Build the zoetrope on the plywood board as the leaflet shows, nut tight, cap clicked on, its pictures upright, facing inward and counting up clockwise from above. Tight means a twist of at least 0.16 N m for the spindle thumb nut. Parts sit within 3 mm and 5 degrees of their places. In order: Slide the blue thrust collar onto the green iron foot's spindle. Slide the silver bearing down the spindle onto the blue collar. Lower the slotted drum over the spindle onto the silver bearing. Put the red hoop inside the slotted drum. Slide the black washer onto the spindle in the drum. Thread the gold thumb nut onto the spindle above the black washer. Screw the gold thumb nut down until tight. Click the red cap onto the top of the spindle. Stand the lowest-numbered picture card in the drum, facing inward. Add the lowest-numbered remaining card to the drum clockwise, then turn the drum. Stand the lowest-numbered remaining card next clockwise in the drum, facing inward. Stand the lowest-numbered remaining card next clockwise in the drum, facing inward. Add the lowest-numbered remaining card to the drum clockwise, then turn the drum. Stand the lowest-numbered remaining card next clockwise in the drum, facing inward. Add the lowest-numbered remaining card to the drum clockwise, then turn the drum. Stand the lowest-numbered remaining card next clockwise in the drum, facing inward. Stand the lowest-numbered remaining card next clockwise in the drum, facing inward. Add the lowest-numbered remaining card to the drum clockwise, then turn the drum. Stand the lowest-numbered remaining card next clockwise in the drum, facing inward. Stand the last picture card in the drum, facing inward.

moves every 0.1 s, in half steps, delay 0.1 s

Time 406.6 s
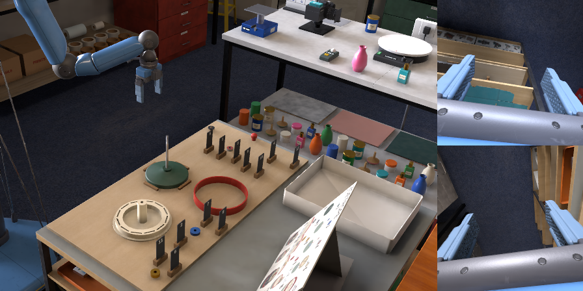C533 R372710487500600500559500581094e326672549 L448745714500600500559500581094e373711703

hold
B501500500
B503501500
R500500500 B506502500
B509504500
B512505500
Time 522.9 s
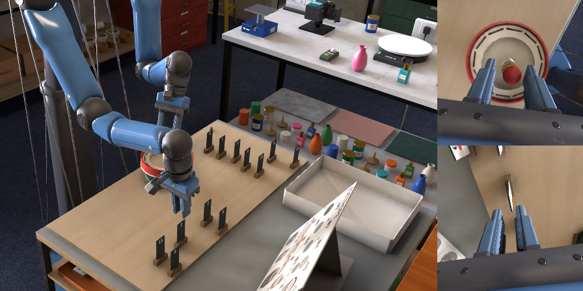C533 R489735530506599508421500561019e425688576 L473724609487594469407500538041e451705692

L508464515500500498478
L530462527491500492500
L552472537486504487500
L571492551494508485500
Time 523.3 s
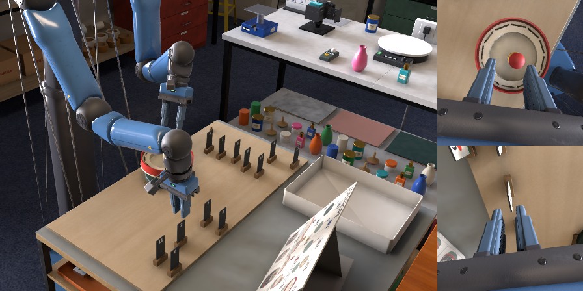C533 R489735529506599508421500561019e425688576 L478717614491593464408505538041e451705693

L581514560505510485500
L581534560515514486500
L578550556521516485500
L578560554522516488500
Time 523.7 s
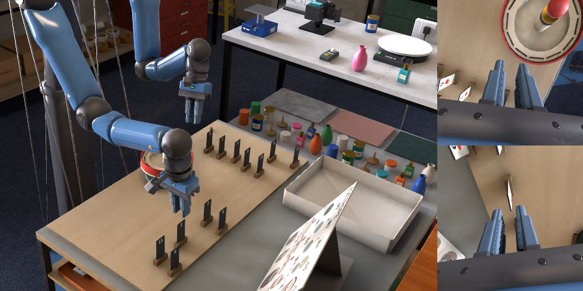C533 R489735530506599508421500561019e425688576 L495721627497595469413513547019e450705695

L576564552524514490500
L574562551521512493500
L569558550518510499500
L552542541515506505500
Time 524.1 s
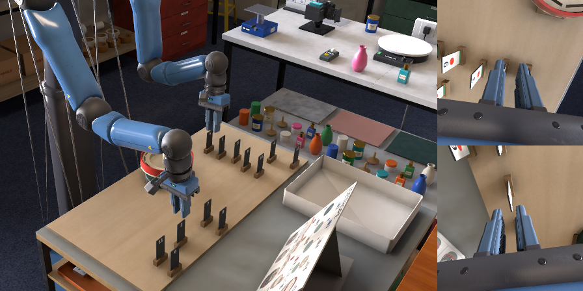C533 R489735530506599508421500561019e425688576 L512735638500599485419509558019e452705693

L534522528513504508500
L516510513509502508500
hold
L500500500
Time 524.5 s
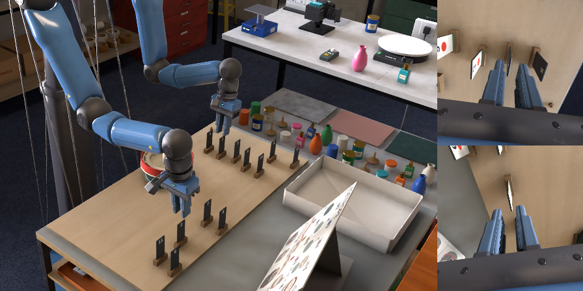C533 R490735530506599508421500561019e425688576 L518740643494600493420500560019e458704690

hold
L500504502
L500530502500498500500
L502556500
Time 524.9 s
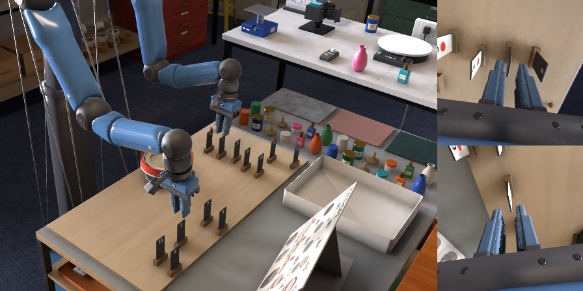C533 R489735530506599508421500561019e425688576 L518741643495600493420500560019e458704690

L502560500
L500548500
L498526502
hold
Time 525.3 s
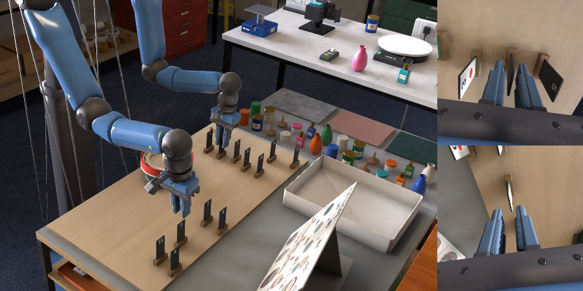C533 R489735530506599508421500561019e425688576 L519753643494600493420499560019e456705691

L500500500
L500498500498500500481
hold
L500500500
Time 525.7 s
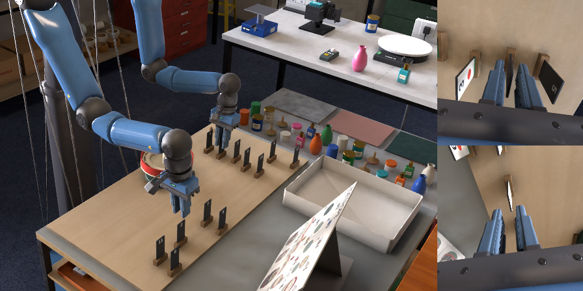C533 R489735530506599508421500561019e425688576 L518753643494600492420500560018e456705692

hold
L500500500
hold
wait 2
L500474500
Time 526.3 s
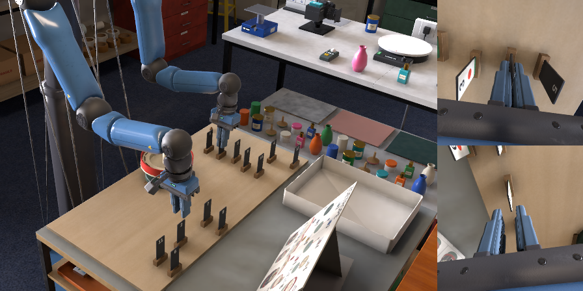C533 R489735530506599508421500561019e425688576 L519753643494600492420500560006e456705692

L499446496500498498500
L487434480497496493500
L472432461491496490500
L459434444489492492500
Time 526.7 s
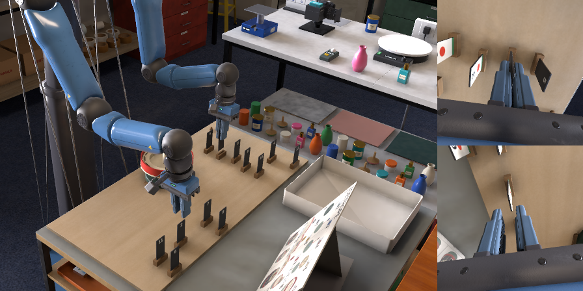C533 R489735530506599508421500561019e425688576 L517741640498599490419504558006e456705691

L453440433491486494500
L447450428492484499500
L446460424492484501500
L442474421493484503500
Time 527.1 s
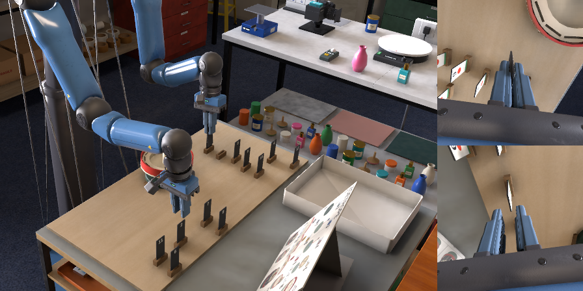C533 R489735530506599508421500561019e425688576 L506729625504599484413511549006e455705690

L440488421497484506500
L442510425501486508500
L446530434507490509500
L463534455512494510500
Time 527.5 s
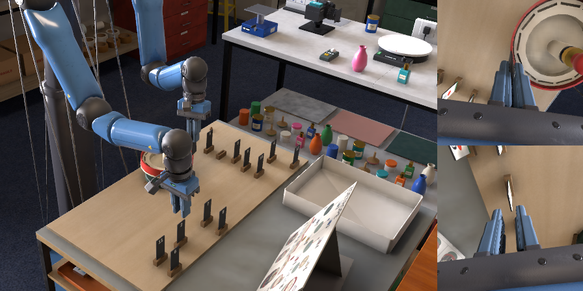C533 R489735530506599508421500561019e425688576 L493728609502599484408508539006e457704683

L480526476513498508500
L491514492507500505500
hold
hold
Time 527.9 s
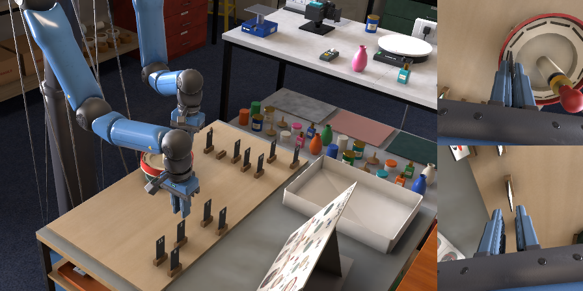C533 R489735529506599508421500561019e425688576 L489733604497600491407500538006e458702677

hold
hold
hold
L502502498
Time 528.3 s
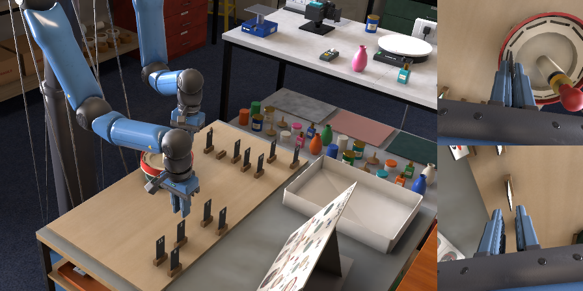C533 R489735530506599508421500561019e425688576 L489733604497600491407501538006e458702677

L507502497
L506502499
L504502501
L500506500
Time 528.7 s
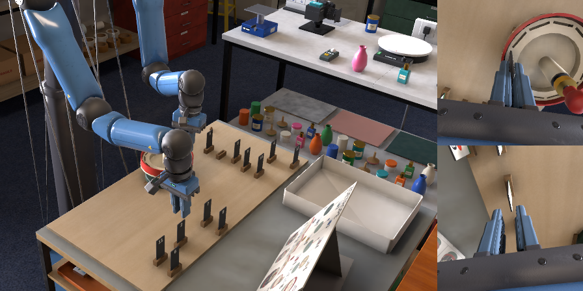C533 R489735530506599508421500561019e425688576 L490734604497600491407500538006e459702676

L500508500
L500510500
L500510500
L500510500
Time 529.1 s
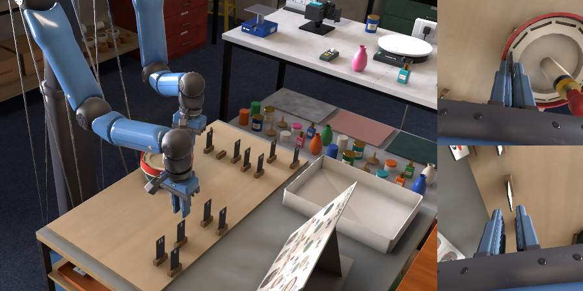C533 R489735530506599508421500561019e425688576 L490736604497600491407500538006e458702677

L500510502
L500510502
L500508500
hold
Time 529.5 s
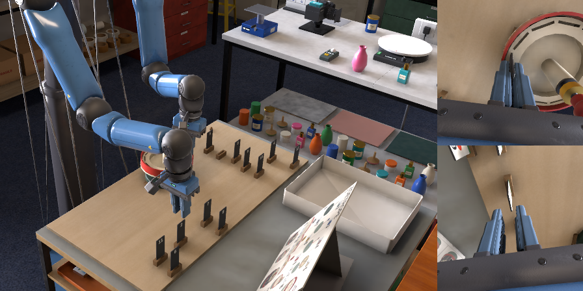C533 R489735530506599508421500561019e425688576 L490738604497600491407500538006e458703678

hold
R502528502500498500500 L498500500500498500512
R502556502
R500568502500498500500
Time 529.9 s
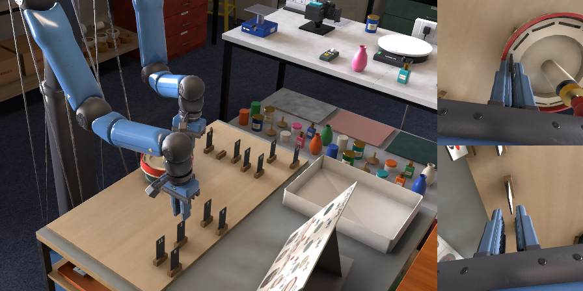C533 R490739530506599508420500560019e425688576 L490738604497600491407500537006e458703678

R500564500
R500548500
R500528500
R500512500
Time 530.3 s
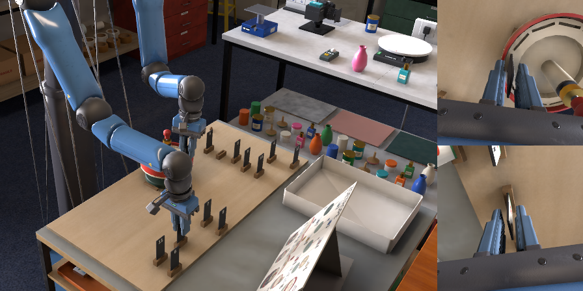C533 R490752530506599508420500560019e425688576 L490738603497600491407500537018e458703678

R500504502
hold
R500498500500500500481
hold
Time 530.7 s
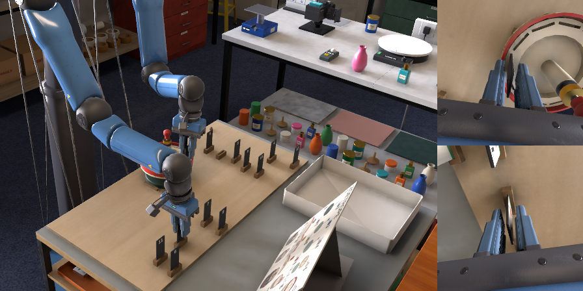C533 R490753530506599508420500560019e425688576 L490738604497600491407500537018e458703678

hold
hold
hold
hold
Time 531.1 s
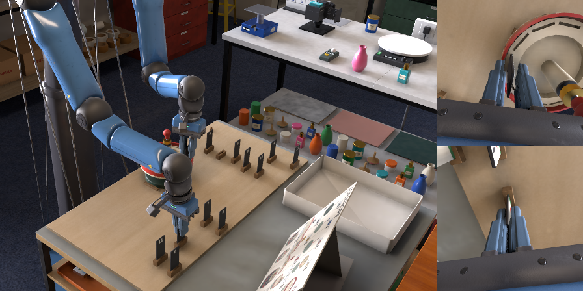C533 R490753530506599508420500560006e425688576 L490738604497600491407500537018e458703678

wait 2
R500474500 L504456503492502497500
R499448506 L509416508485502491500
R496436536498502500500 L529426523486502489500
R494436570498504498500 L552456541488504490500
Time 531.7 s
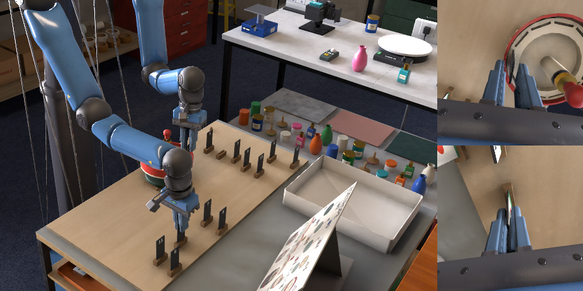C533 R490747530506599508420500560006e424688577 L491729604500599485407505538018e458703678

R493444590498506498500 L566484554493508493500
R492450596499510496500 L573504561501512494500
R494458596501514496500 L573520561507516497500
R493466598501514496500 L571532557508516499500
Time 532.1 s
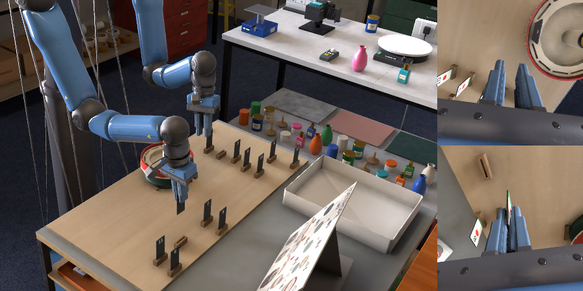C533 R488734548510599505423504564006e418695588 L504724615504598480410513543018e459703683

R493472600501514496500 L568540554510516500500
R491478602503516494500 L566544556510518502500
R490484604503516496500 L566544556510516504500
R490492608502514498500 L562540555509510506500
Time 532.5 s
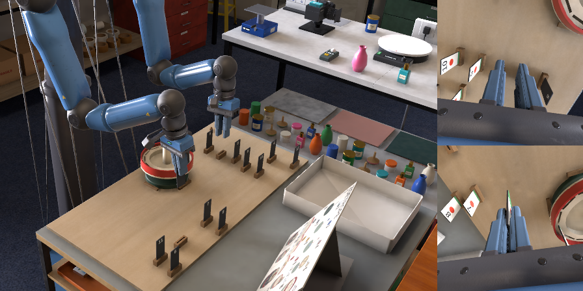C533 R487727570514599504431507572006e411700598 L520733628501599486417509555018e462703685

R492506606504510499500 L549530545507506507500
R491518598506508501500 L535518530507502507500
R490528569505506509500 L518506515505500505500
R492534537504502515500
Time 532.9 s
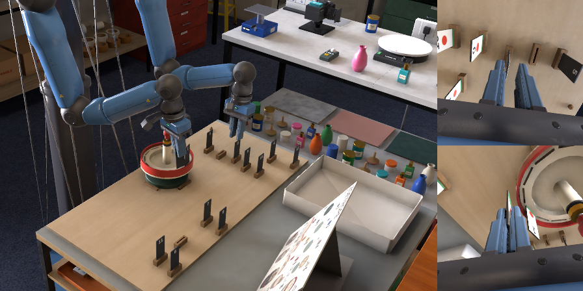C533 R485728593515599504438506578006e405702606 L531740638495599491420501560018e469702684

R495522515504500511500
L500500498
R500500500 L500500500
hold
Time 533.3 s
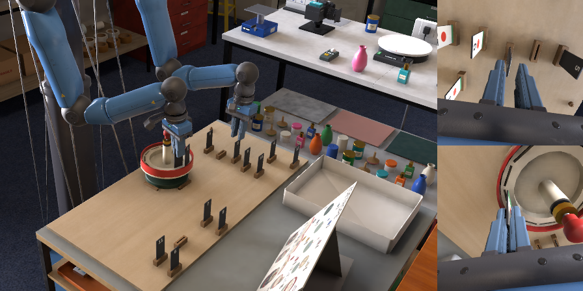C533 R484733597508599507439500579006e405702607 L532740638494600492420500560018e470702683

hold
hold
R500500498
R505500495
R507502493
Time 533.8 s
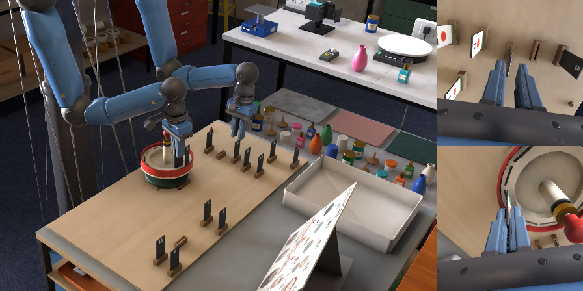C533 R484733597508599506439500579006e405702607 L532740638494600492420500560018e469702683

R505504497
R500506500
R498508502
R498510500
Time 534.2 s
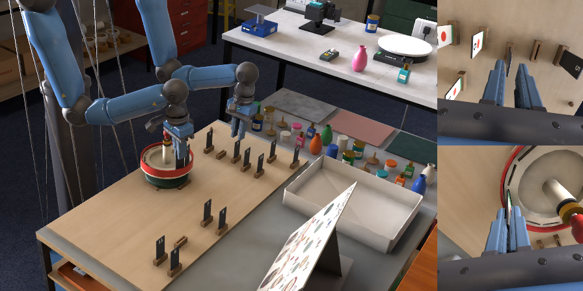C533 R485734597508599507439500579006e406702606 L532740638494600492420500560018e469702683

R500510500
R500510500
R500510500
R500510500
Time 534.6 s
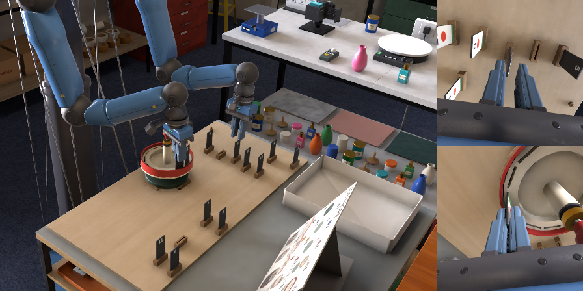C533 R485737597508599507439500579006e405702606 L531740638494600492420500560018e469702683

R500508500
hold
hold
hold
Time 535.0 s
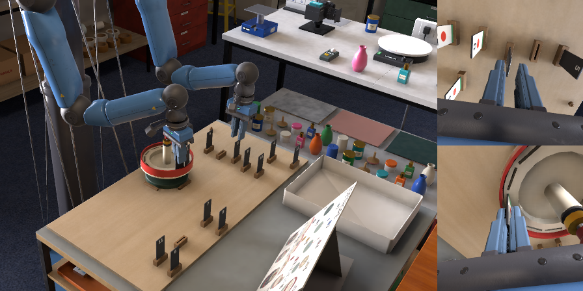C533 R485738597508599506439500579006e405702606 L531740638494600492420500560018e469702683

R505500505500488500500
R512500512500474500500
R517498517500462500500
R519498521500456498500
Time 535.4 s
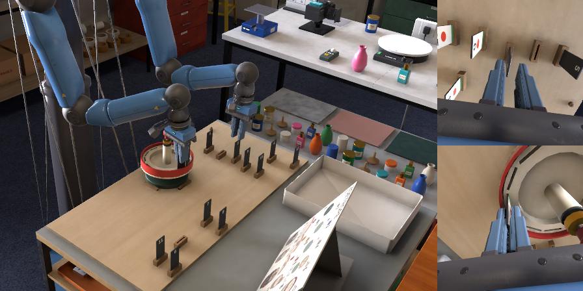C533 R487738598507599507428500570006e406702606 L531740638494600492420500560018e469702683

R516500525500454498500
R514498527500452500500
R511500528500452500500
R509500528500454500500
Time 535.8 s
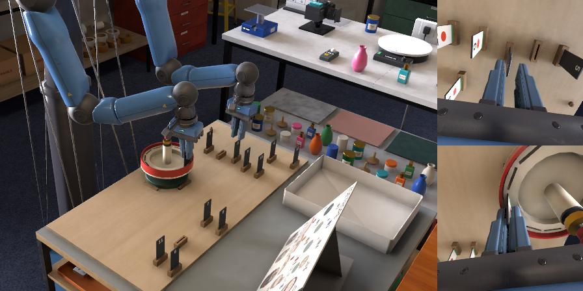C533 R490738604504599509408500539006e411701607 L532740638494600492420500560018e469702683

R507498530500454500500
R505498529500452500500
R501500531500452500500
R499500530500454498500
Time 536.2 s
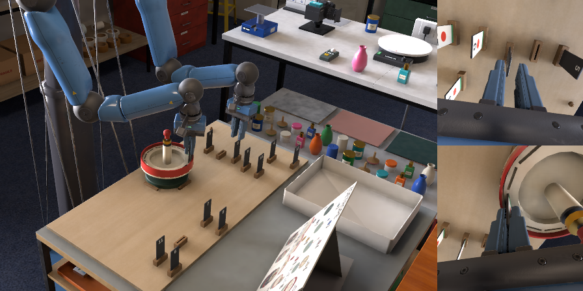C533 R492738610500599510400500503006e414700608 L531740638494600492420500560018e469702683

R495498530500454498500
R493498527500454500500
R494500523500462500500
R495500517502472500500
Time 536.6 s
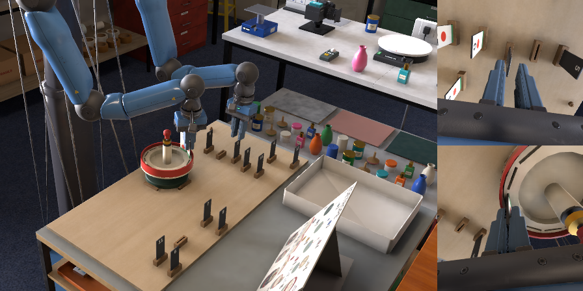C533 R490738617497600509405500469006e415700610 L531740638494600492420500560018e469702683

R496500510502484500500
hold
hold
hold
hold
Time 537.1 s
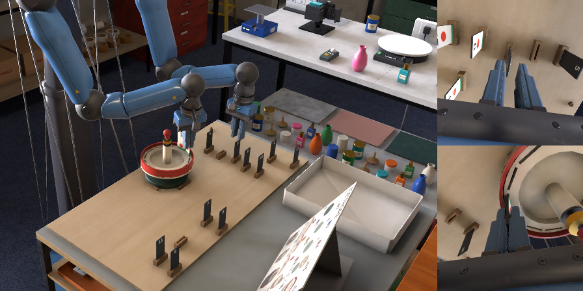C533 R490738618496599510409500459006e415700611 L531740638494600492420500560018e469702683

hold
R502500498
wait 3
R502500500498500500512 L502530500
L504560501
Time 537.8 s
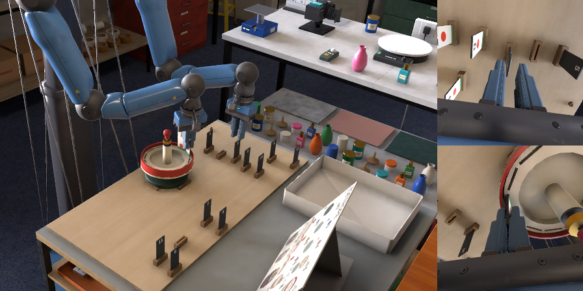C533 R490738618495599510409500460006e415699611 L531740638494600492420500560018e469702683

L502562500
R500500502 L500548500
L498526500
hold
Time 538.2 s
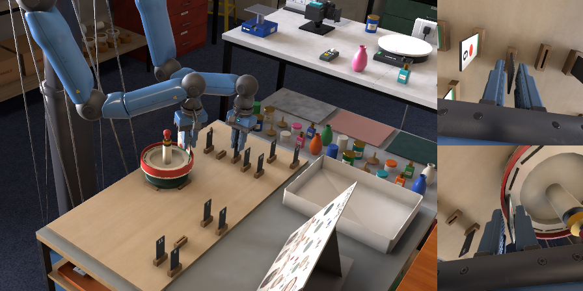C533 R490738618496599509409500460018e415699611 L532752638494600493420499560018e468702684

hold
L500498500500500500482
hold
hold
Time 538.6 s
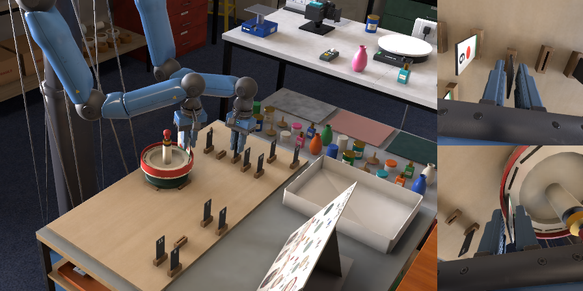C533 R490738618496599509409500460018e415699611 L532753638494600493420500560018e468702684

hold
hold
hold
hold
hold
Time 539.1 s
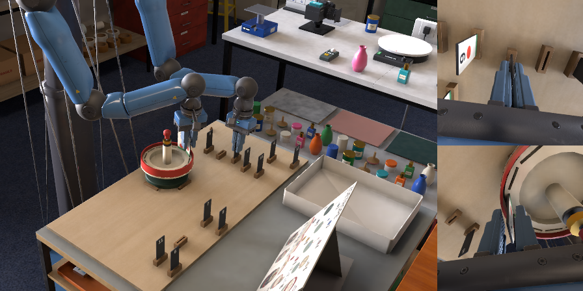C533 R490738618496599509409500460018e415699611 L532753638494600493420500560006e468702684

R502480498501500492500
R505460495501500484500
R507446495500500478500
R508442489500502478500 L500494500
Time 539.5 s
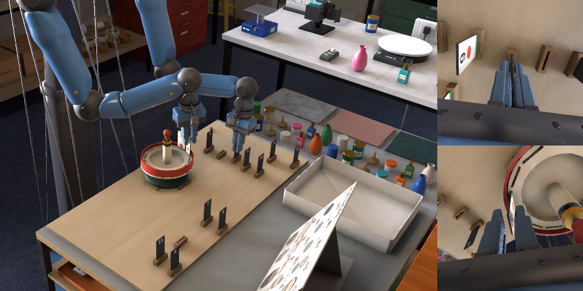C533 R491732618504599509409507460018e414700611 L532753638494600493420499560006e468702684

R505456458501510484500 L500474500
R501476423500520490500 L496450497
R498490404501526494500 L476442476498492498500
R497498400500526498500 L455446454497482495500
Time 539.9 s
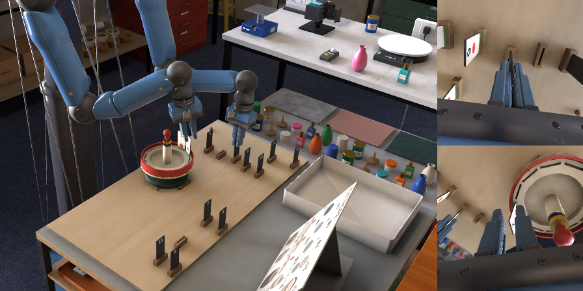C533 R492724606516598508407518469018e411701608 L531745637495600492419501559006e468702684

R495504400500526502500 L447450442495480495500
R494506402500526502500 L448450436494480497500
R496506402500526502500 L448454434494478499500
R496508402499526504500 L448458434494478499500
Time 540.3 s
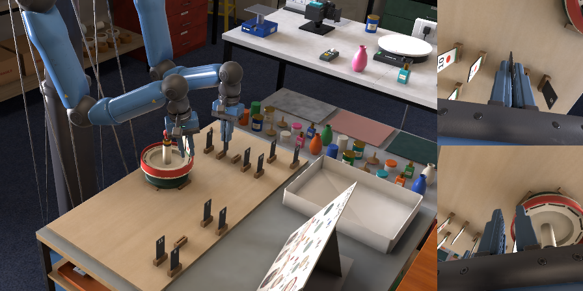C533 R491725583517598506402518489018e411701603 L520734624500599488411505545006e465703682

R494510402501526504500 L446462434494480499500
R494512402501526504500 L442466433494480501500
R494512404501526504500 L435476438495478503500
R494512404503526505500 L427490449497478504500
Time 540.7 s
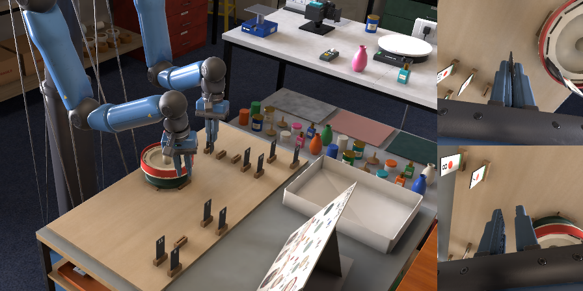C533 R490727562515599504401514509018e414698595 L507726609503599484405507530006e463702678

R494514404503526505500 L427516477499480504500
R494514404503526505500 L432538505503482507500
R494514406503526505500 L454538519507486507500
R496516406501526504500 L476526520511490508500
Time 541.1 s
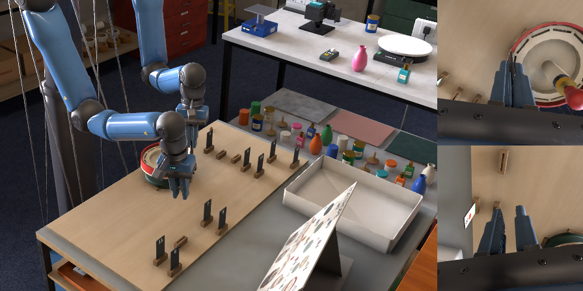C533 R488731540512599505405510529018e419694585 L492731606501599486401503515006e458703679

R496520406501526504500 L489514514
R496522406503526505500
R496522406504526503500 L500500500502500500500
R495522408502524502500
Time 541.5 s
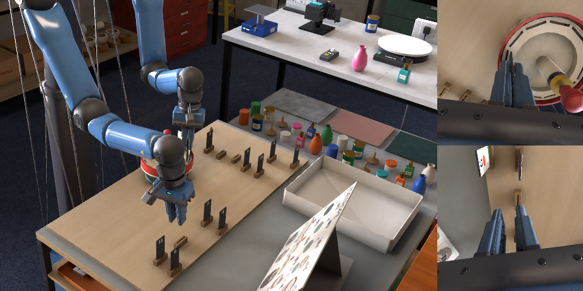C533 R487736519509599506412505548018e424687572 L490733608499600490401500512006e457703681

R497520424500520502500
R499516447500516500500
R500508474
R501500494498502500500
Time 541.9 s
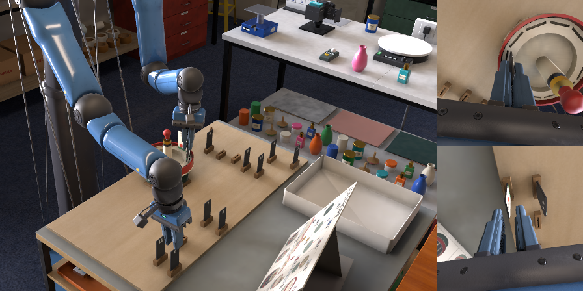C533 R486740503509599506420504560018e428676561 L490733608499600491401500512006e457703680

hold
hold
R500500500 L500500500
L504500499
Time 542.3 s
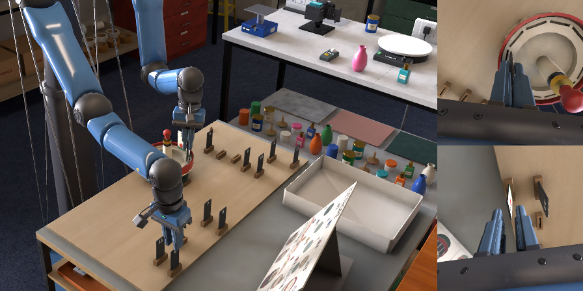C533 R486740503509599505420504560018e428676560 L490733608499600491401500512006e457703680

L508500499
L508502499
L504504501
L500506500
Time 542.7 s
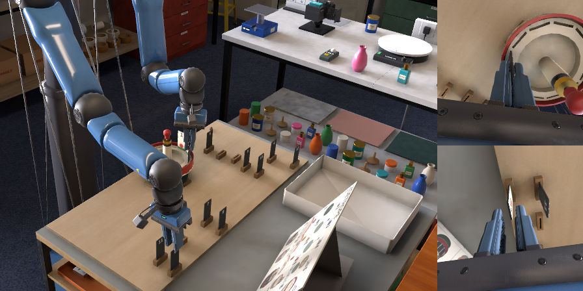C533 R486740503509599505420504560018e428676560 L491734608499600491401500512006e457703680

L500510500
L500510502
L500510502
L500510500
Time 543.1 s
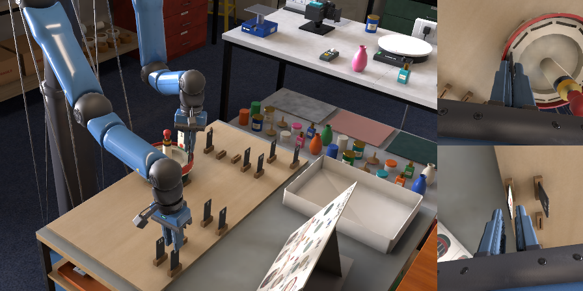C533 R486740503509599505420504560018e428676560 L491736608499600491401500512006e457703680

L500512500
L500510500
hold
L500500500
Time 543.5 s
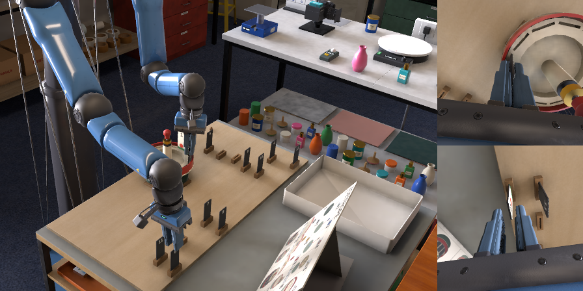C533 R486740503509599505420504560018e428676560 L491738608499600491401500512006e457703681

hold
hold
L500500500500500500512
hold
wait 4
